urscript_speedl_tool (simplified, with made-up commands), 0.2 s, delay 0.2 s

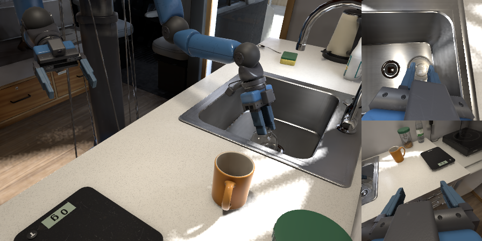R -253 315 629, 54 50 -68, -78 0 -62, 94. L 274 475 708, 33 87 -38, -76 0 -65, 34. Camera 1383, 2 54 84, 100 -4 0

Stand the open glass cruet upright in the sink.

right: speedl(in_tool([0.000, 0.000, 0.000, 0.00, 0.00, 0.00]), a=5)
right: rq_move(0)
left: speedl(in_tool([-0.011, 0.001, 0.016, 0.00, 0.00, 0.00]), a=5)
left: rq_move(197)
